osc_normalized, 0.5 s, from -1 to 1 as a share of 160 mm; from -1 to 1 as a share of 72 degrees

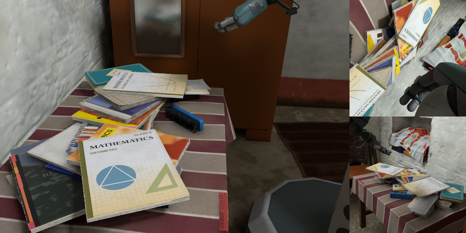R 361 233 902, 90 1 -43, -18 92 -34, 27, tips 15 26 124, 21 68 125, 4 68 125. Camera -323 965 1122, 69 -55 -47, -62 -78 0

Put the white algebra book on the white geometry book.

[0.199, 0.101, 0.037, -0.311, -0.223, 0.259, 0.41, 0.000, 0.000, 0.000, 0.000, 0.000, 0.000, 0.000, 0.000, 0.000]
